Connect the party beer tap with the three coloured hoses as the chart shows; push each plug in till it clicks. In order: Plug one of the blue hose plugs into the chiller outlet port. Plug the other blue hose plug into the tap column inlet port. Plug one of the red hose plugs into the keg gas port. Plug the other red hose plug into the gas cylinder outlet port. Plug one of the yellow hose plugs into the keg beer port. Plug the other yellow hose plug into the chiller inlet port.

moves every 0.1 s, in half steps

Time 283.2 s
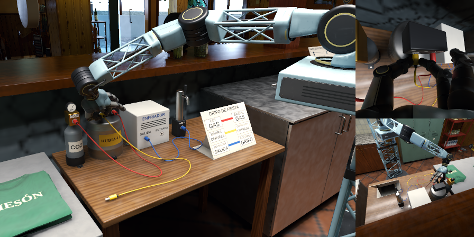C521 R415623573503573568578456544010t500485674i530594677m500518677r470595677e515522549

R493500517503494504500
R492500518503494502500
R493500517503494502500
hold
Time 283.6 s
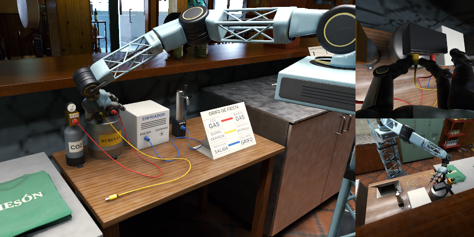C521 R415623574500573569577456546010t500485674i530594677m500518677r470595677e516521551

R496498511
hold
hold
R498498508
R501498503
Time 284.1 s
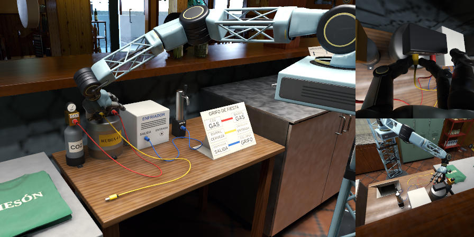C521 R415623574499573569577456547010t500485674i530594677m500518677r470595677e516520551

R503498499
R506498497
R506500497500498500500
R504500497
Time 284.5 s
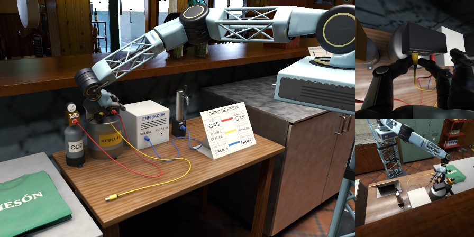C521 R416623574499572569577456547010t500484674i530594677m500517677r470595677e517520552

hold
hold
R500498500
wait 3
R501500498t500518492m500470486
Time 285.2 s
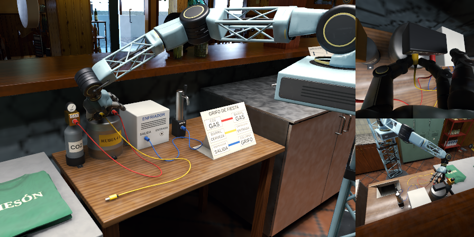C521 R415623574499572569576456547010t500484674i530594677m500517677r470595677e517520552

R502500497t500503499m500494498
R503498495t500499500m500500501
Rm500500499
Rt500500499m500500499
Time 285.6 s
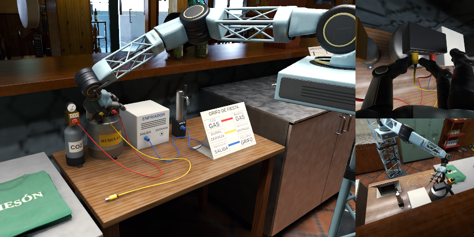C521 R416623574498572569576456547014t500482674i530594677m500520679r470595677e517520552

Rt500500499m500500499
hold
R502500501
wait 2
R500496496
R505482482
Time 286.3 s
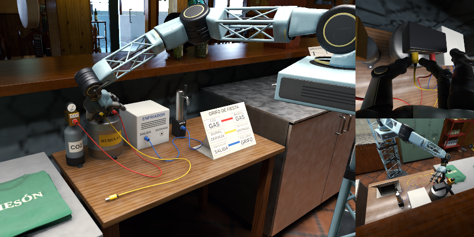C521 R416623573499572569576456547015t500481674i530594677m500520678r470595677e517519552

R512468466498498499500
R522454453496490495500t500499501i500506497r500506497
R532448447491482491500t500497501i500517491r500517491
R540450444488474489500t500497501i500519489m500501500r500520488
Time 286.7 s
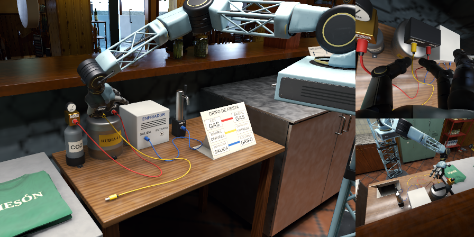C521 R421613563495575566570456556016t500480674i530605671m500520678r470606671e519510556

R542464441484470487500t500497501i500517489r500519487
R540488436483468486500t500497501i500514490r500514490e533472539
R535516433481468485500t500498501i500510492r500509492e525492530
R532536433482468483500i500507494r500505496e516506520
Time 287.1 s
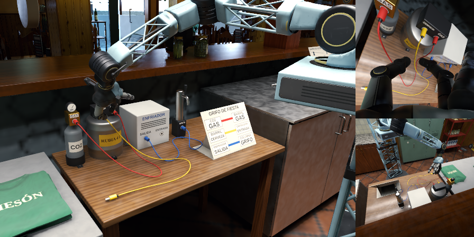C521 R428612549488583555551458575020t500478675i530622659m500521678r470622659e526503563

R529546436484468484500r500503497e512514516
R528552438483468486500
R524554440483468486500
R523554442483468486500
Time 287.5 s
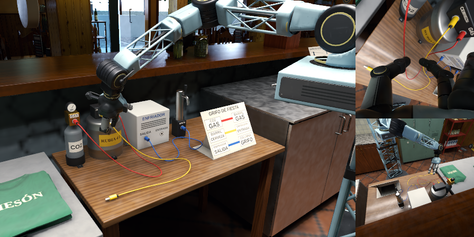C521 R433623536486590542527463589020t500477676i530624657m500521678r470624657e527506566

R523556442483466486500
R523554442482466488500
R523554442482468488500e508540514
R523554442483468486500
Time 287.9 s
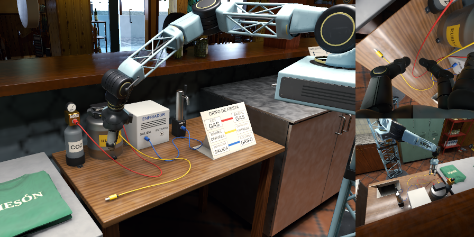C521 R438635523486595527502473596020t500477676i530624657m500521678r470624657e528513567

R521556441483468486500
R521554441483468486500
R523554442483468489500
R522556444483468489500
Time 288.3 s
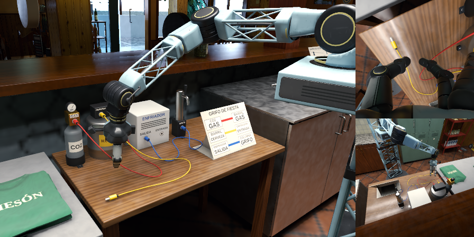C521 R442646511491599513476485596020t500477676i530624657m500521678r470624657e528521566

R521558445483468486500e499556493
R519564449483468486500
R514564458483470489500
R508558473487474490500
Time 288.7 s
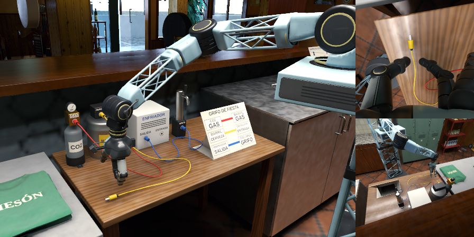C521 R446660500499600500455499589020t500477676i530624657m500521678r470624657e527533564

R505544487490482492500
R502524497495490497500
hold
R502500501500500500500
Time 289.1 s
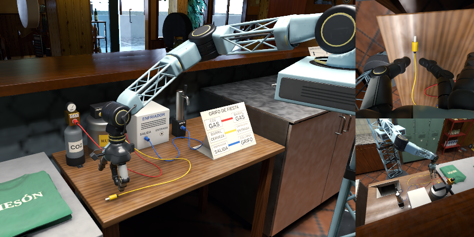C521 R446664499501600497449503586020t500477676i530624657m500521678r470624657e527538562

hold
R495504497
R487510490
R481520485500498500500
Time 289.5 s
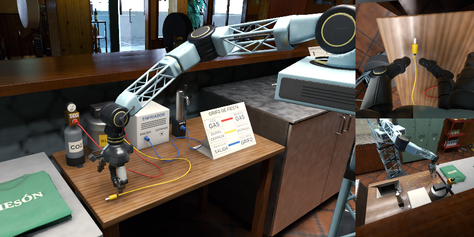C521 R445666498502600497449503586020t500477676i530624657m500521678r470624657e526539561

R481528485
R484530491
R491530495
R497526496
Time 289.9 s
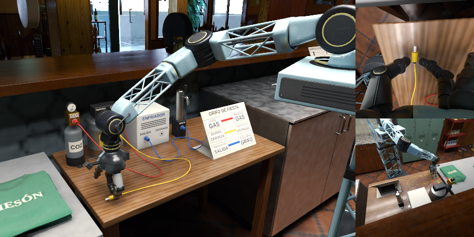C521 R442672496502600497448504585020t500477676i530624657m500521678r470624657e523543556

R500520500
R500512500
R500506500
hold
hold
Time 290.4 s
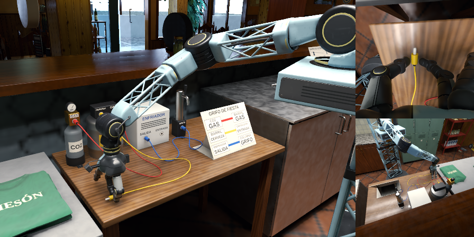C521 R442674496501600497448503586020t500477676i530624657m500521677r470624657e523545555

R502502501t500502501m500499501
Rt500504500m500496500
Rt500505500
Rt500505500m500496500
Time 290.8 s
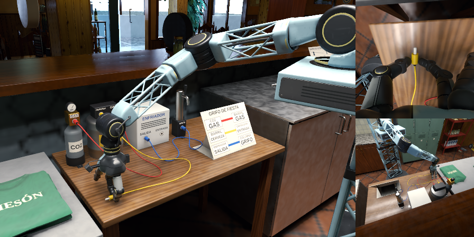C521 R442674496501600497448503586015t500480676i530624657m500518678r470624657e523545555

Rt500501500m500500501
Rt500503499i500498501m500496499r500498502
Rt500505498i500493506m500491497r500495504
Rt500507497i500493506m500489496r500493506
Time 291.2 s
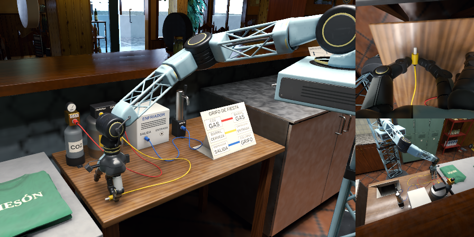C521 R442674496501600497448503585013t500481676i530620660m500517678r470621659e523545555

Ri500492506r500492506
Rt500508497i500492506m500489496r500492506
Ri500492506r500492506
Ri500492505r500492505
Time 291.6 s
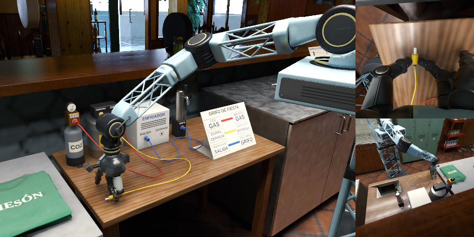C521 R442674496501600497448503585012t500482676i530611668m500517677r470612667e523545555

Ri500492505r500492505
R500494500i500492505r500492505
R500472500i500492505r500492505e502488508
R502444505500504500500i500493504r500492504e505472519
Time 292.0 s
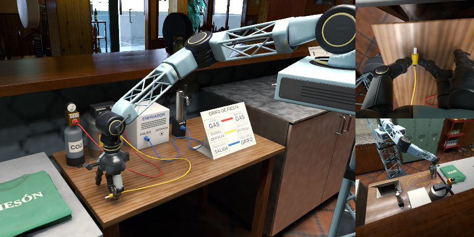C521 R442671496502600497448503586012t500482676i530601674m500517677r470602673e523544556

R502420517500514500500i500496502r500492504
R501412535498526499500
R502416554498534499500
R505422569498538499500i500498500r500498501
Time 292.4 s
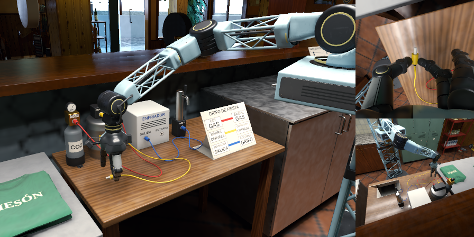C521 R443653505500600497466503594012t500482676i530598675m500517677r470595676e527533564

R506426576498540499500
R505432581497540498500i500498501e546464553
R504436583498540499500e544468548
R504436583497540501500
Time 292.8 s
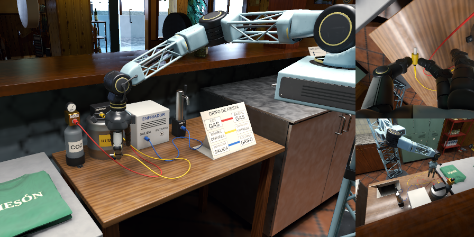C521 R444639521499600495495505600012t500482676i530596676m500517677r470595676e537525575

R505434581497540501500
R505434581498540499500
R503434582498540499500
R503434582498540499500
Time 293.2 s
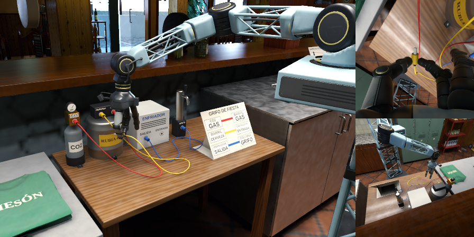C521 R445625538497600494524506597012t500482676i530596676m500517677r470595676e546516583

R505434581498540499500
R505434581498540499500
R505436581498540499500
R505434581498538499500e540468522
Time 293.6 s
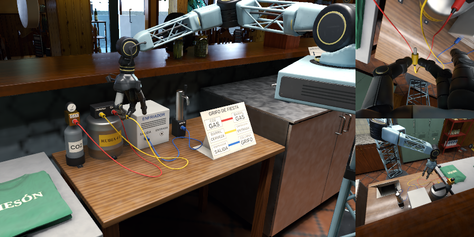C521 R446612555496600494551507586012t500482676i530596676m500517677r470595676e554507588

R504434583500538500500e535472519
R499442584499540502500e526474515
R484456590497540501500e517482507
R470480591498538499500e493504496
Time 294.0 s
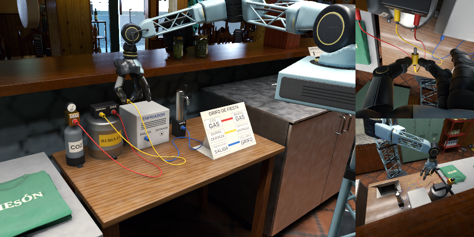C521 R445601573494600494573509568012t500482676i530596676m500517677r470595676e561502592

R454502591500532500500e471520486
R443522585500524500500
R438532582
R442534575
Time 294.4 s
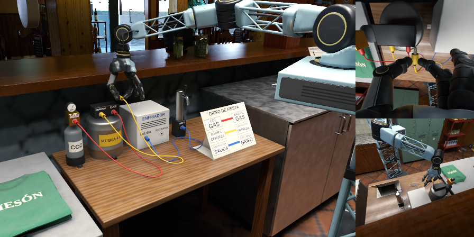C521 R433605591494600493582509557012t500482676i530596676m500517677r470595676e552509587

R453528561503500502500
R466524541
R483528518
R495528504506500506500
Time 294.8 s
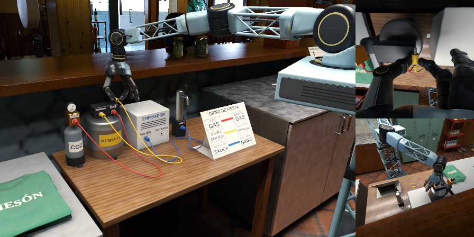C521 R428611598493600494582509557012t500482675i530596676m500517677r470595676e544516581

R503520499514504517500
R504514500519506524500
R504514497520506530500
R502516497522506531500
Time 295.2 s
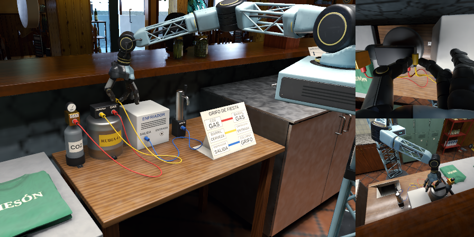C521 R428611599476597508582516555012t500483675i530595676m500518678r470595676e554511588

R503516495522506531500
R503518495521506528500
R501518494521506528500e526488515
R501520494520506530500e519490511
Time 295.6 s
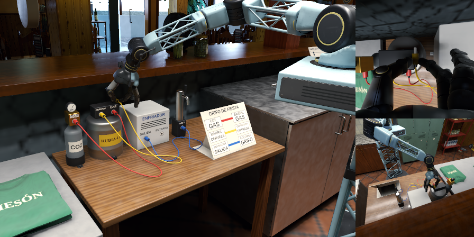C521 R428612599457587524581525554012t500484674i530595676m500519678r470595676e562505593

R501520494518506529500e511482504
R499520493517504523500e501484498
R498518492511502513500e495498497
hold
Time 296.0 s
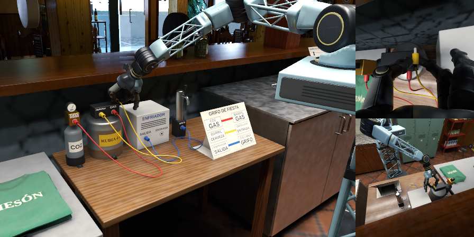C521 R428612599446577534578531554012t500484674i530595676m500519678r470595676e565502594

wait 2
Rt500510496i500503498m500480492r500503498
Rt500520491i500505497m500465482r500506497
Rt500529485i500503498m500452471r500504498
Ri500499500m500452471r500501500
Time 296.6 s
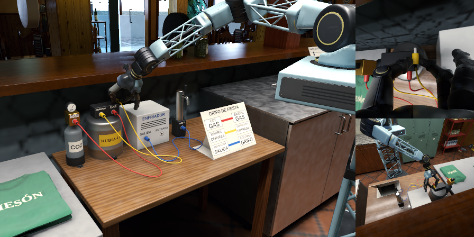C521 R428612599446577534578531554010t500484674i530598674m500518677r470599674e564501594

Rt500529485i500497501r500497501
Ri500497502r500496502
hold
hold
R503490490
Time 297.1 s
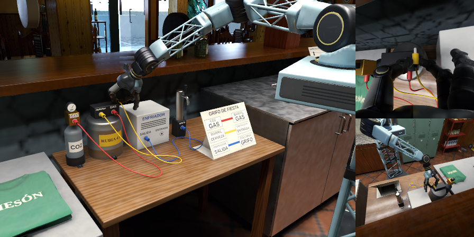C521 R428612599446577534578531554010t500485674i530596676m500518677r470595676e564502594

R513470484500500496500
R538470464503500495500
R569492447505500491500
R592522455508502490500e532488513
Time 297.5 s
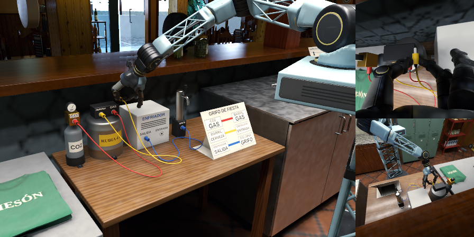C521 R436608592449578535579527555010t500485674i530595676m500518677r470595676e567494594

R599540470508502490500e536504518
R605550483505502491500e539510520
R605550488505502491500e540506518
R603556491506502490500e537514516
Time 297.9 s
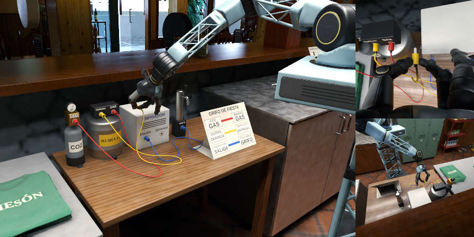C521 R457617588454579540581520554010t500485674i530595676m500518677r470595676e576495598

R598558493506502490500e531524515
R593566501506502490500
R587572512508504490500
R575584521508504490500
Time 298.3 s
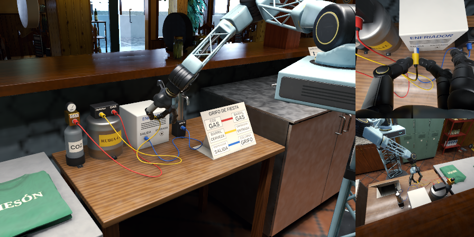C521 R476630588460580545583512554010t500485674i530595676m500518677r470595676e582501601

R562590528506502490500e511554509
R550594537506502490500e506560506
R542596544508502490500e503564504
R532594545507502492500
